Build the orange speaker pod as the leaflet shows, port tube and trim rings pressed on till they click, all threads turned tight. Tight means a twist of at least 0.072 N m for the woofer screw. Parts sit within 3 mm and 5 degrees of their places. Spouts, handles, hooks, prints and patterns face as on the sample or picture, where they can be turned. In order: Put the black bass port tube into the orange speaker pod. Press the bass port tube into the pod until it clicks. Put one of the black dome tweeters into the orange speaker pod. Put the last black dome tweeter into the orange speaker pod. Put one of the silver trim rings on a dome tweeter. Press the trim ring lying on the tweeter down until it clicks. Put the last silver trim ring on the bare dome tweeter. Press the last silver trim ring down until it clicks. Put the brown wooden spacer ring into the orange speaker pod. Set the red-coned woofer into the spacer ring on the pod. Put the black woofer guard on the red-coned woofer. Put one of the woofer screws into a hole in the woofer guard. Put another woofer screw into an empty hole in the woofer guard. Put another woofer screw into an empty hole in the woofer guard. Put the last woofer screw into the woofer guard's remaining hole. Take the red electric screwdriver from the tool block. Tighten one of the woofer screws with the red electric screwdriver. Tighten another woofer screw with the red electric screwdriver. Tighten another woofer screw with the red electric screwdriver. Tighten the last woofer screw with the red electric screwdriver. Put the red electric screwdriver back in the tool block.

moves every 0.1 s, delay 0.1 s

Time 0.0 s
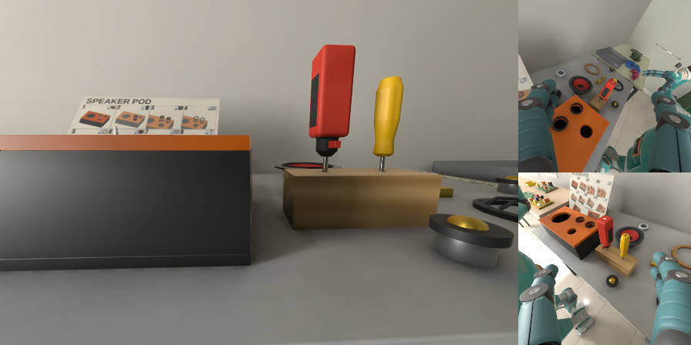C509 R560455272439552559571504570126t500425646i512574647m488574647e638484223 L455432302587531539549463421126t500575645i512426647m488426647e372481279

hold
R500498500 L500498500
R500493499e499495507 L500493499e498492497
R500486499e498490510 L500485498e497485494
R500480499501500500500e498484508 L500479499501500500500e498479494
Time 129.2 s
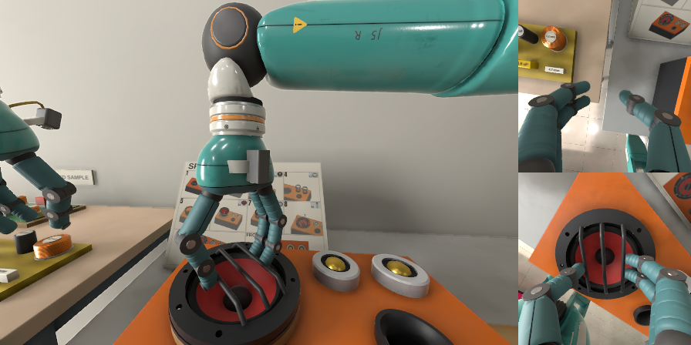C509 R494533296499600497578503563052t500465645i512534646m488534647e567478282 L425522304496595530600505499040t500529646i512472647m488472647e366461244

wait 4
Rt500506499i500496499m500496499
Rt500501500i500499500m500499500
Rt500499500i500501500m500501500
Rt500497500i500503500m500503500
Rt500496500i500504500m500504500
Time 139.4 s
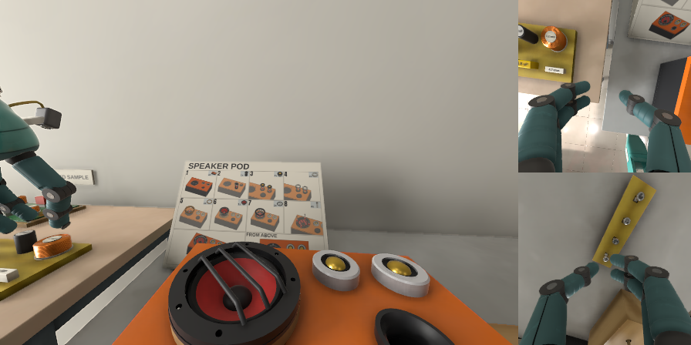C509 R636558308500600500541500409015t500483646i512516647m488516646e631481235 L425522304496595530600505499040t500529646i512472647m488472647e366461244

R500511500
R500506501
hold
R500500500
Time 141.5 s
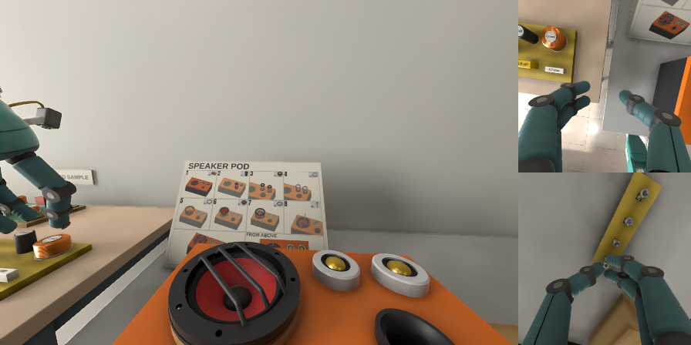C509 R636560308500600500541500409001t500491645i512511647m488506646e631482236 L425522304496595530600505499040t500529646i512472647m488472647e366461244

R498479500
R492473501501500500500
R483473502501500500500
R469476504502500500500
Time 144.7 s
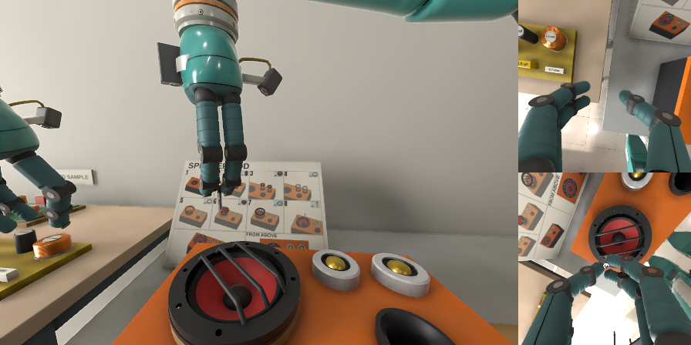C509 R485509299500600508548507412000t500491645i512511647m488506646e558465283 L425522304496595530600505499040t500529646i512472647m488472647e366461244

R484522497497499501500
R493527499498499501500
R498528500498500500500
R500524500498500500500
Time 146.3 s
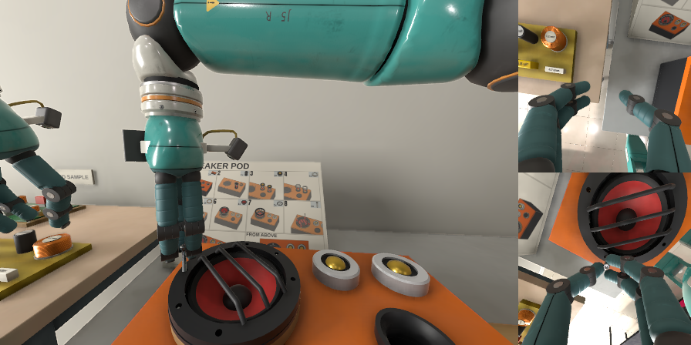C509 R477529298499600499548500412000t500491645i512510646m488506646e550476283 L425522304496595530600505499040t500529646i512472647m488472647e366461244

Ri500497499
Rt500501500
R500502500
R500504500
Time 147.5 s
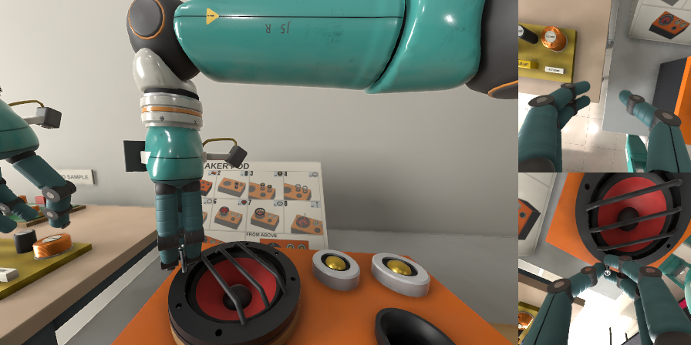C509 R476531298499600499548500412000t500493644i512508646m488506646e550477282 L425522304496595530600505499040t500529646i512472647m488472647e366461244

R500498500
R500497500
hold
hold
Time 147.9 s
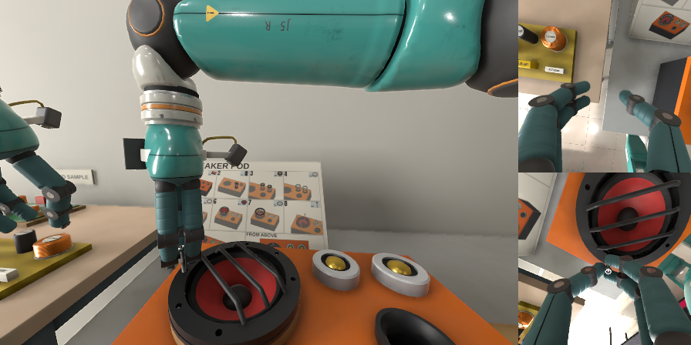C509 R476530298499600499548500412000t500493644i512508646m488506646e550477282 L425522304496595530600505499040t500529646i512472647m488472647e366461244

R500499500
R500498501
R500498501
R500498501
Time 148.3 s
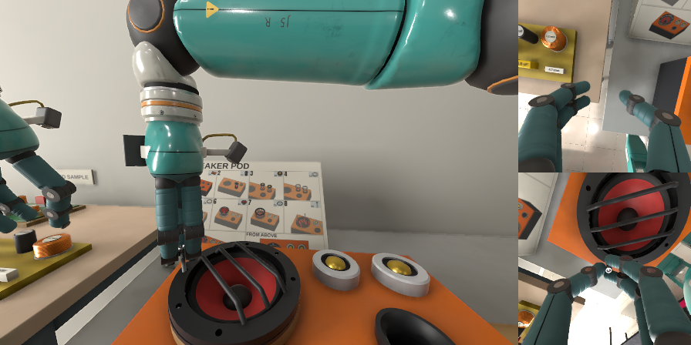C509 R476529298499600499548500412000t500493644i512508646m488506646e550477282 L425522304496595530600505499040t500529646i512472647m488472647e366461244

R501498501
R501498501
R500499501
R500499502
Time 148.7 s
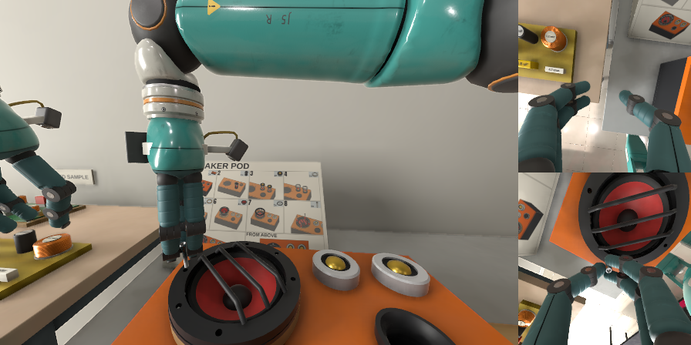C509 R477529298499600499548500412000t500493644i512508646m488506646e550476283 L425522304496595530600505499040t500529646i512472647m488472647e366461244

R500500502
R501500502
hold
hold
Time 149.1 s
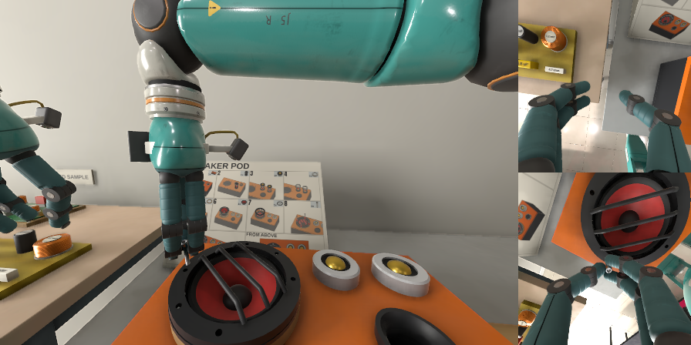C509 R477529299499600499548500412000t500493644i512508646m488506646e550476283 L425522304496595530600505499040t500529646i512472647m488472647e366461244

hold
R499500500498500500500
R499501500496500501500
R499502499495500501500
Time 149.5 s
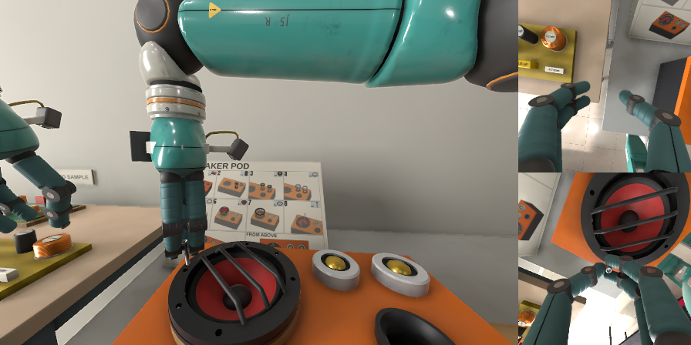C509 R477529299499600497548498412000t500493644i512508646m488506646e550476283 L425522304496595530600505499040t500529646i512472647m488472647e366461244

R500502499494500501500
R500501500495500501500
R500501500496500501500
hold
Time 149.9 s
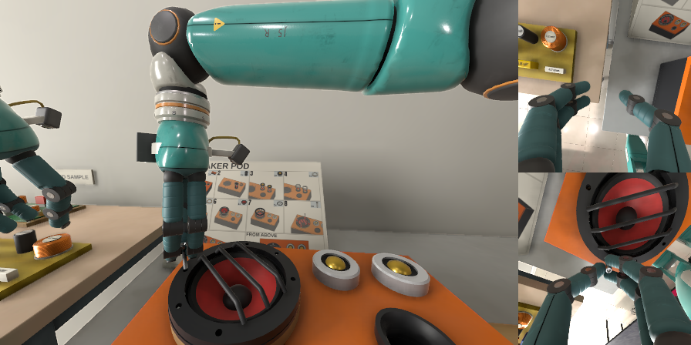C509 R477529299497599489548492413000t500493644i512508646m488506646e549478282 L425522304496595530600505499040t500529646i512472647m488472647e366461244

hold
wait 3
R500500499
R500501499
R500502500
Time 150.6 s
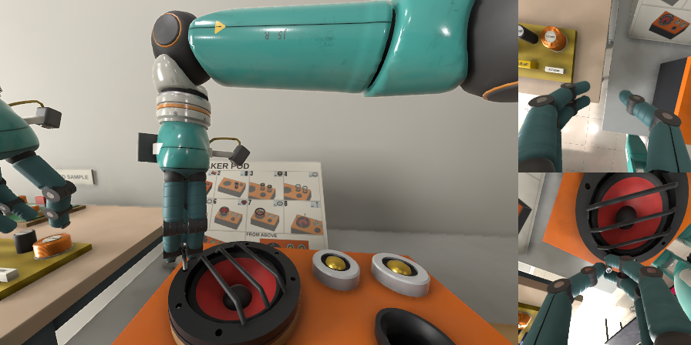C509 R476529298497599488548491413000t500493644i512508646m488506646e549478282 L425522304496595530600505499040t500529646i512472647m488472647e366461244

R500502501
R500503500
R500504500
R500503500
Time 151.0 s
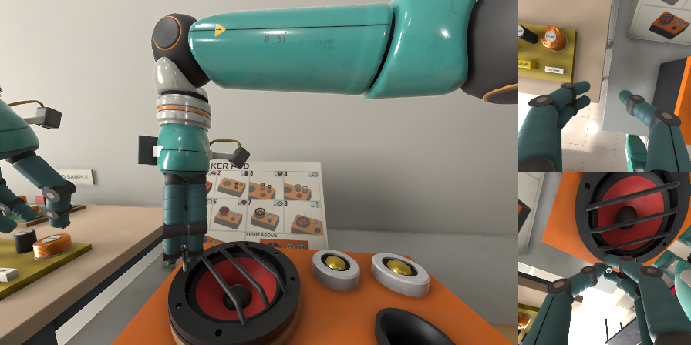C509 R477530299497599488548491413000t500493644i512508646m488506646e549478282 L425522304496595530600505499040t500529646i512472647m488472647e366461244

hold
hold
R500502500503500499500
R500503500506500498500
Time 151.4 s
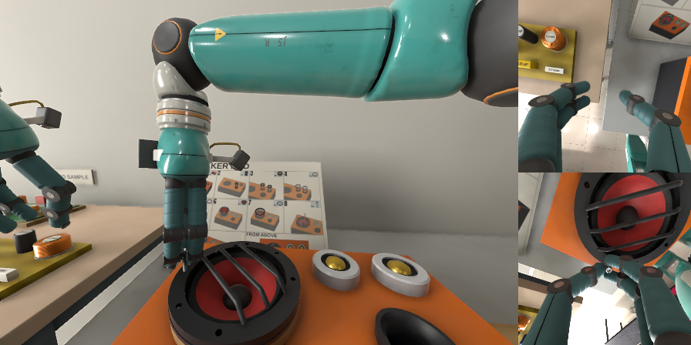C509 R477531299497599488548491413000t500493644i512508646m488506646e549479282 L425522304496595530600505499040t500529646i512472647m488472647e366461244

R500504499508500498500
R499504499508500499500
hold
R500501500
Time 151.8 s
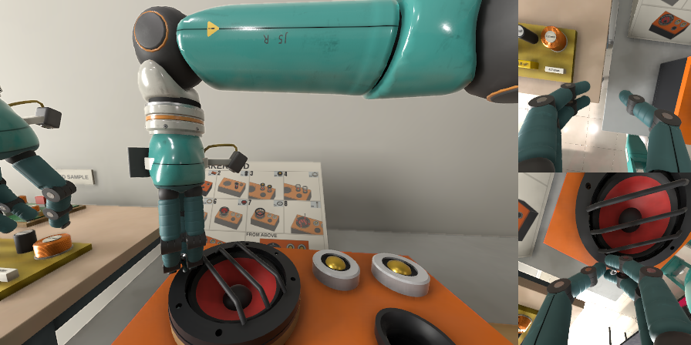C509 R476533299499600499548499412000t500493644i512508646m488506646e550478282 L425522304496595530600505499040t500529646i512472647m488472647e366461244

hold
hold
R501498499498500500500
R501497498496500500500
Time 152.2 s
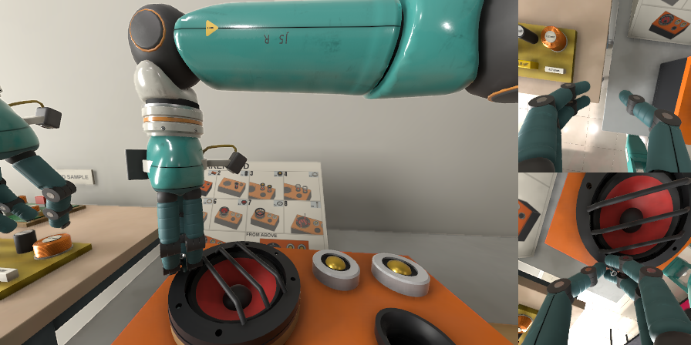C509 R476533299499600500548500412000t500493644i512508646m488506646e550478282 L425522304496595530600505499040t500529646i512472647m488472647e366461244

R501497498495500501500
R501497498495500501500
R501497500495500501500
R500498502495500501500
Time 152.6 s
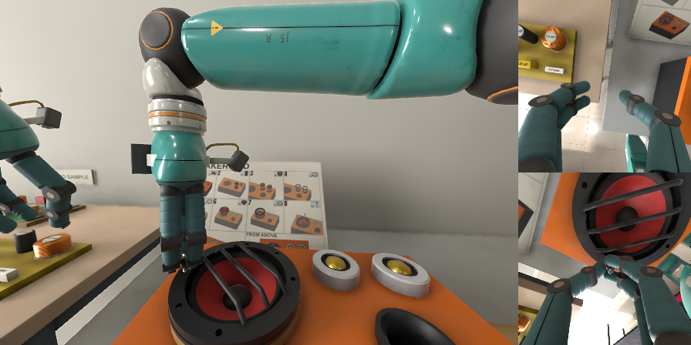C509 R477532298498600493548495413000t500493644i512508646m488506646e550478282 L425522304496595530600505499040t500529646i512472647m488472647e366461244

R499499502495500501500
R499500502496500501500
R499500502
hold
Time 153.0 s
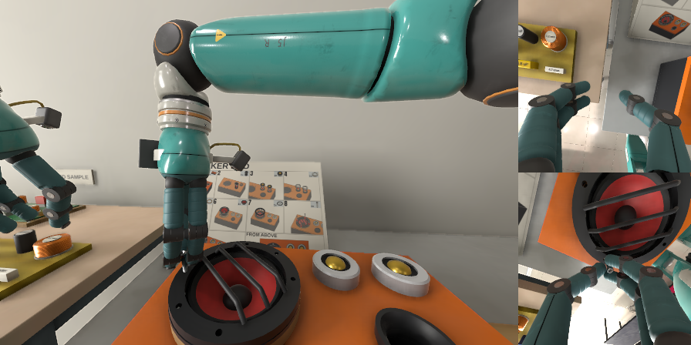C509 R477531298497599486548489413000t500493644i512508646m488506646e549479282 L425522304496595530600505499040t500529646i512472647m488472647e366461244

hold
R500500500
hold
hold
R501500501
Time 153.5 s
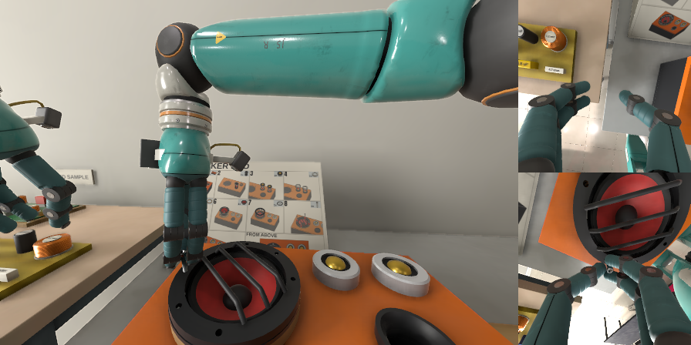C509 R476531298497599486548489413000t500493644i512508646m488506646e549479282 L425522304496595530600505499040t500529646i512472647m488472647e366461244

R501500503
R501500504
R500500503
hold
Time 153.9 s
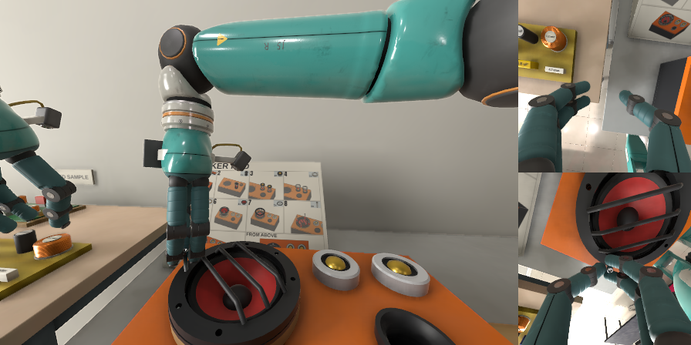C509 R477531300497599486548489413000t500493644i512508646m488506646e549479282 L425522304496595530600505499040t500529646i512472647m488472647e366461244

R500502500
hold
R500502500
hold
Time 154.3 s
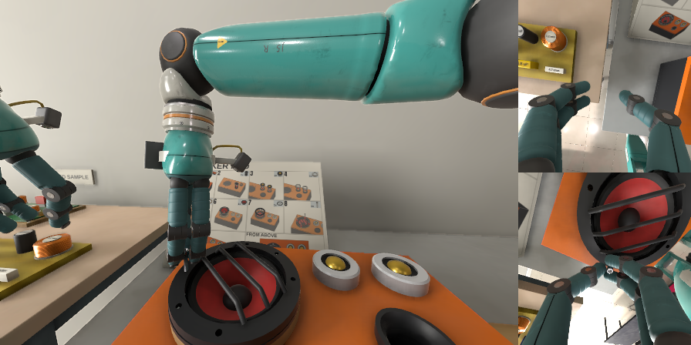C509 R477532300497599486548489413000t500493644i512508646m488506646e549479282 L425522304496595530600505499040t500529646i512472647m488472647e366461244

R500501499
hold
R500501500
hold
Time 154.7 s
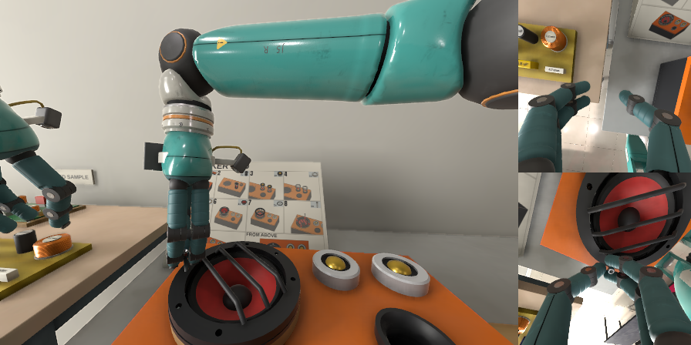C509 R477532300497599486548489413000t500493644i512508646m488506646e549479282 L425522304496595530600505499040t500529646i512472647m488472647e366461244

hold
R500498500
R500497501
R501498502
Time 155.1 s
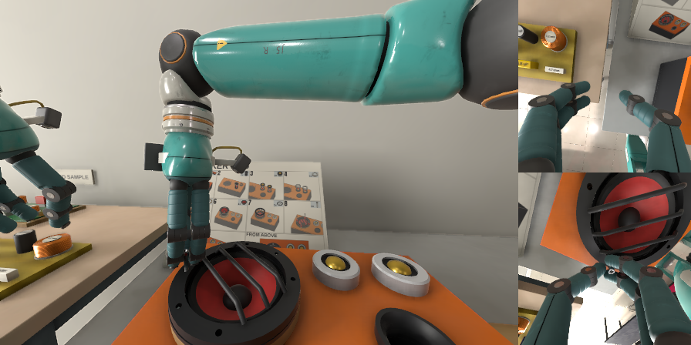C509 R477532300497599486548489413000t500493644i512508646m488506646e549479282 L425522304496595530600505499040t500529646i512472647m488472647e366461244

R501499503
R501500503
R501500503
R501501501
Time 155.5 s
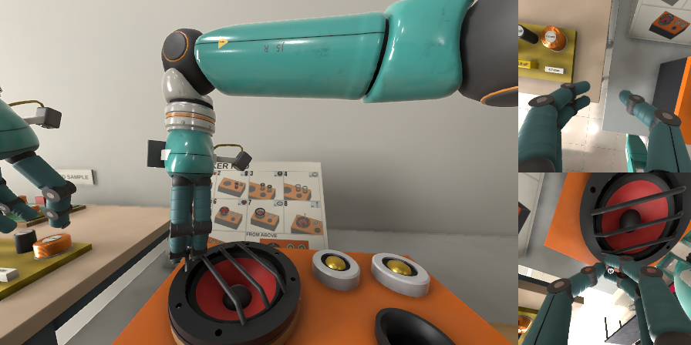C509 R477531301497599486548489413000t500493644i512508646m488506646e549479282 L425522304496595530600505499040t500529646i512472647m488472647e366461244

R501502501
R500503500
R500503499
hold
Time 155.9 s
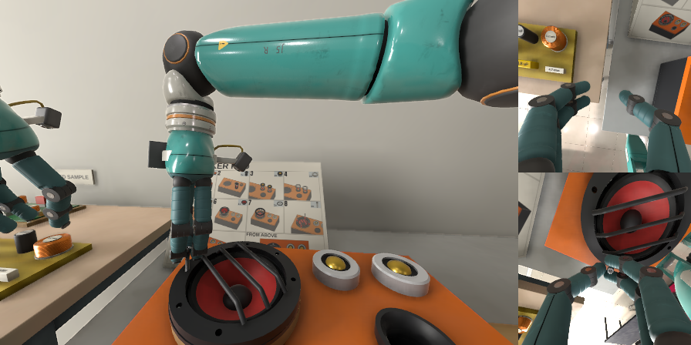C509 R477532301497599486548489413000t500493644i512508645m488506646e549479282 L425522304496595530600505499040t500529646i512472647m488472647e366461244

Ri500501501
hold
hold
hold
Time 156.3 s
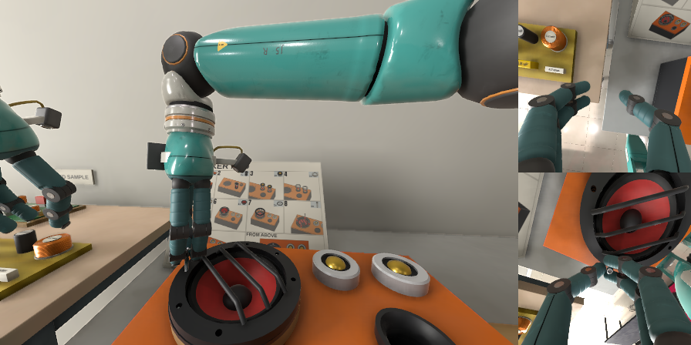C509 R477532301497599486548489413000t500493644i512507645m488506646e549479282 L425522304496595530600505499040t500529646i512472647m488472647e366461244

hold
R501500500499508500500
R501499500499515500500
R501499500500518501500
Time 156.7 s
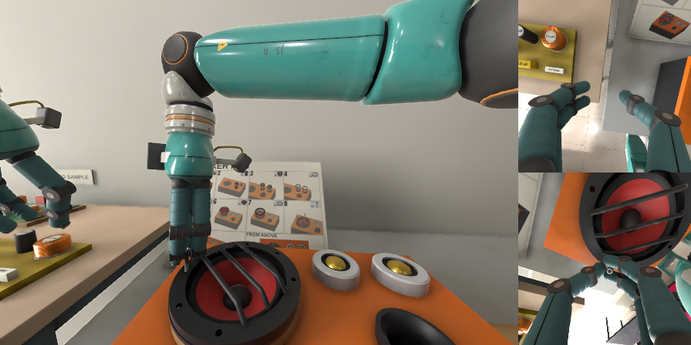C509 R477532301496599486544489411000t500493644i512506645m488506646e549479282 L425522304496595530600505499040t500529646i512472647m488472647e366461244

R501499500500519501500
R502499500500519500500
R502500500500518500500
R502500500499518500500
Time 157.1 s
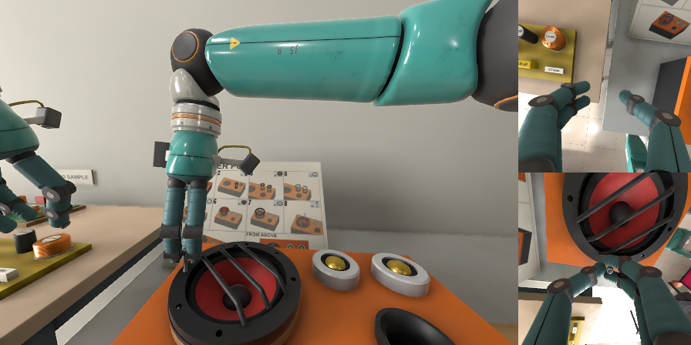C509 R477532301492599487518489402000t500493644i512507646m488506646e552480282 L425522304496595530600505499040t500529646i512472647m488472647e366461244

R502501501499519500500
R501501500500518500500
R501502499500517500500
R500502499500511500500
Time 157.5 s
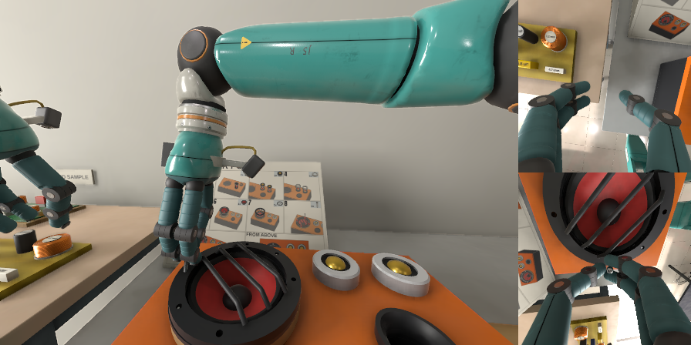C509 R478532301489599490491489401000t500493644i512508646m488506646e555480283 L425522304496595530600505499040t500529646i512472647m488472647e366461244

R499502498
R499502498
R499501498
hold
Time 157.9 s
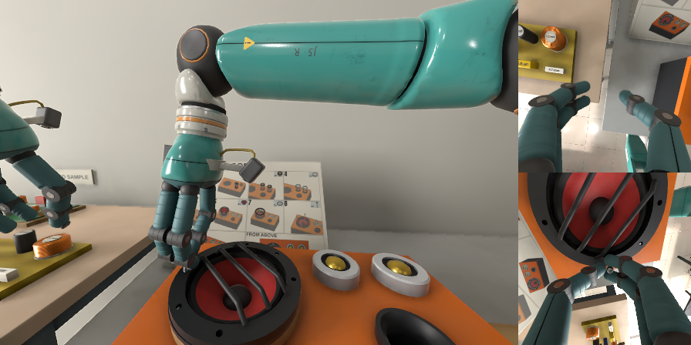C509 R478533300488599491481489402000t500493644i512508646m488506646e556481282 L425522304496595530600505499040t500529646i512472647m488472647e366461244

hold
R500500500
hold
hold
R500500500501500499500
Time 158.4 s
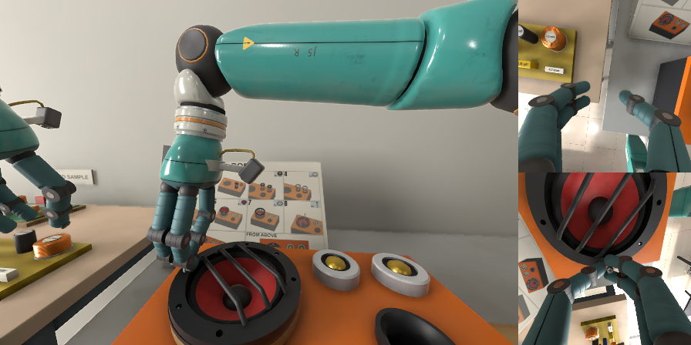C509 R478533300488599491481489402000t500493644i512508646m488506646e556481282 L425522304496595530600505499040t500529646i512472647m488472647e366461244

R500500499502500497500
R499501498503500495500
R500501498504500494500
R500501499504499495500
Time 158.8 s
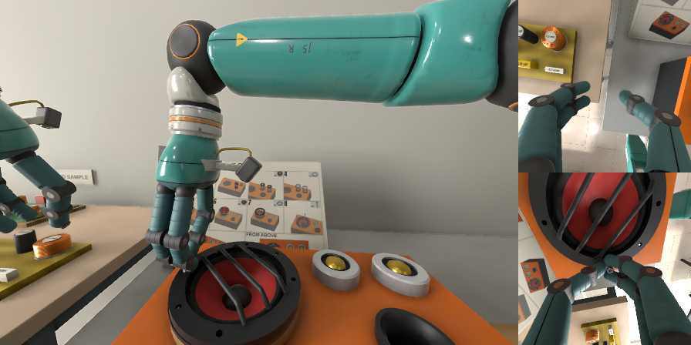C509 R478533300492599494481492402000t500493644i512508646m488506646e554480283 L425522304496595530600505499040t500529646i512472647m488472647e366461244

R499500499502499497500
R500500500501500498500t500498500i500502500m500503500
Rt500493501i500505501m500507501
R500500500t500490501i500507501m500510501
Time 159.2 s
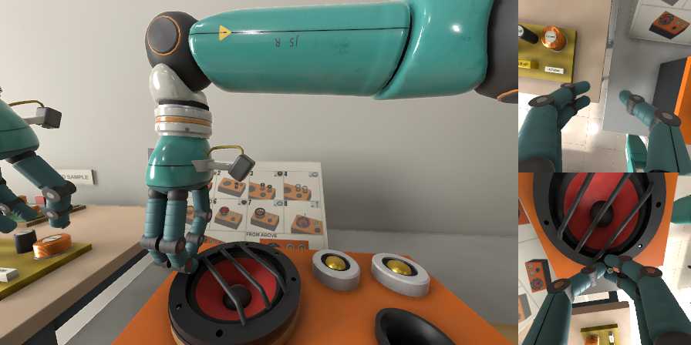C509 R478533299497600498481497402000t500493644i512508646m488506646e552478283 L425522304496595530600505499040t500529646i512472647m488472647e366461244

Ri500506501
Ri500504500
Rt500496501
hold
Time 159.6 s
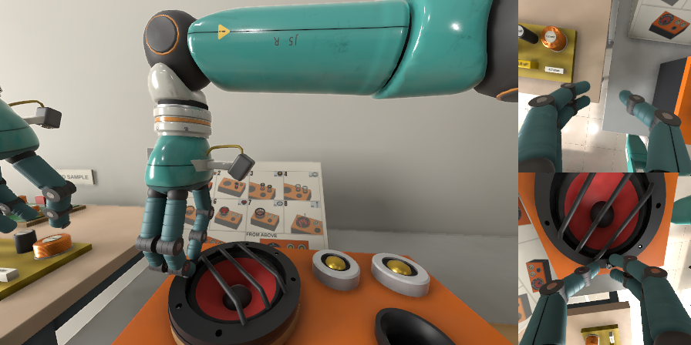C509 R478533299498600498481498402013t500484645i512515647m488515647e552478283 L425522304496595530600505499040t500529646i512472647m488472647e366461244

R500499500
R501491500
R503481501
R511473505502499500500t500501500
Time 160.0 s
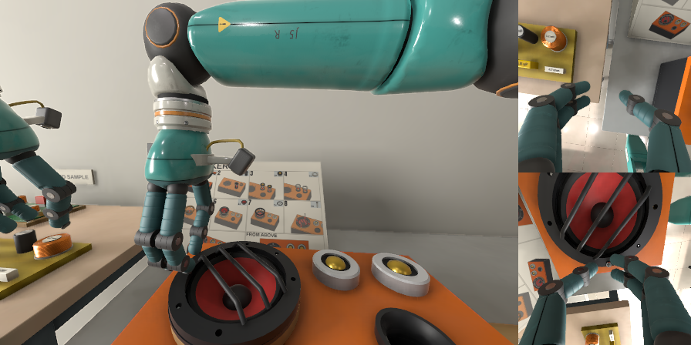C509 R478530299498600498481498402017t500482646i512516647m488516647e552477283 L425522304496595530600505499040t500529646i512472647m488472647e366461244

R521472509504497499500
R534484515505496499500
R543499519506496499500e538502498
R547507521506496499500
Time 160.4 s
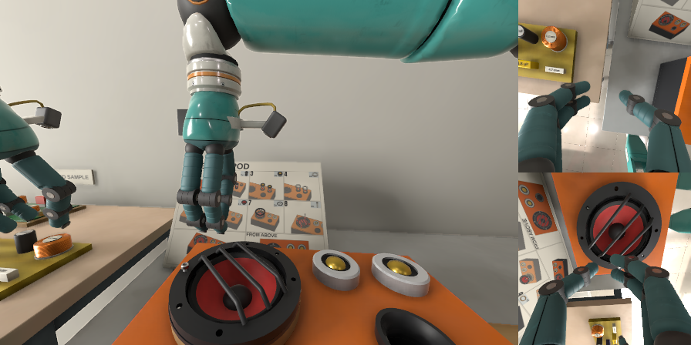C509 R489522305499600504485504401016t500483646i512516647m488516647e560471283 L425522304496595530600505499040t500529646i512472647m488472647e366461244

R547508521506495499500
R547509521506495498500
R547509520506495498500
R548509520506496499500
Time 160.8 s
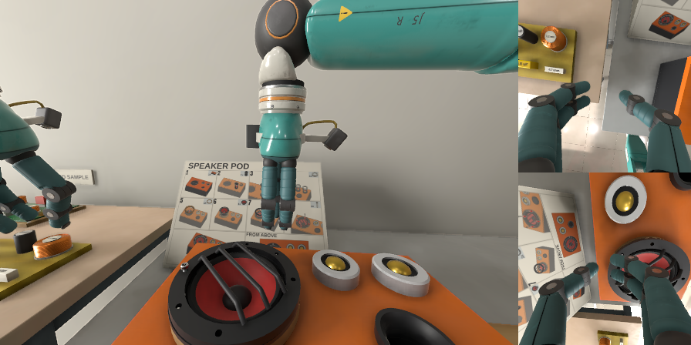C509 R510525314500599513492513401016t500483646i512516647m488516647e578473280 L425522304496595530600505499040t500529646i512472647m488472647e366461244

R548510520506496499500
R548510519506495498500
R548509517505495498500
R549509514504495499500
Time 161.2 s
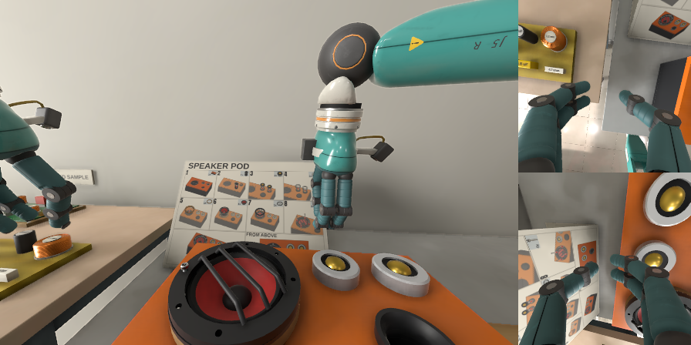C509 R531529322500598521500521402016t500483646i512516647m488516647e594475274 L425522304496595530600505499040t500529646i512472647m488472647e366461244

R551509512504495499500
R552509509503496499500
R551509507502496499500
R551509504501495499500
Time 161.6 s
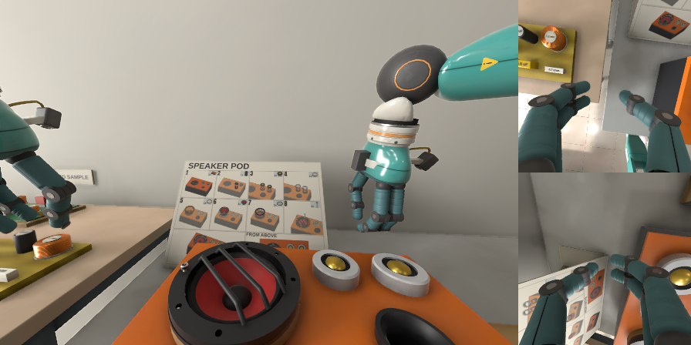C509 R553533327500597526507526404016t500483646i512516647m488516647e608476265 L425522304496595530600505499040t500529646i512472647m488472647e366461244

R551509502500495499500
R552509499499495499500
R552509496498495499500
R551509494498495499500
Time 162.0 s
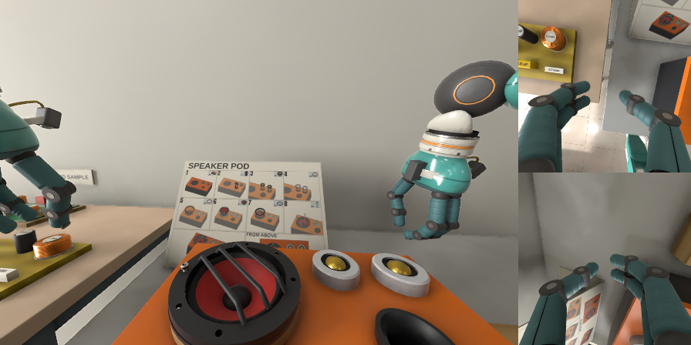C509 R575538327499597525515525404016t500483646i512516647m488516647e619477254 L425522304496595530600505499040t500529646i512472647m488472647e366461244

R550509491497495499500e516494478
R551509488496495499500
R550508487495495499500
R549509485494496499500
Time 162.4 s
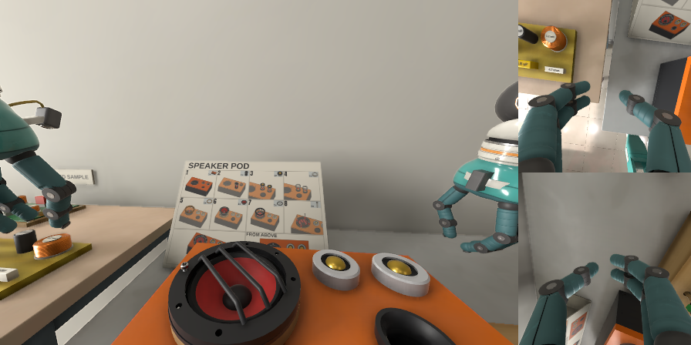C509 R597541323498598519522519404016t500483646i512516647m488516647e627475244 L425522304496595530600505499040t500529646i512472647m488472647e366461244

R549509484494496499500
R549509484494495498500
R549509484494495498500
R549509484494495499500
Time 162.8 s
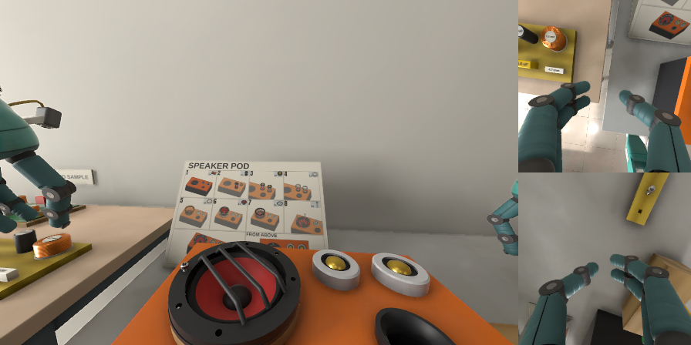C509 R619545316499599510529510405016t500483646i512516647m488516647e630474237 L425522304496595530600505499040t500529646i512472647m488472647e366461244

R549509484494495499500
R546510485495496499500
R539512487496496499500
R525514492497497499500
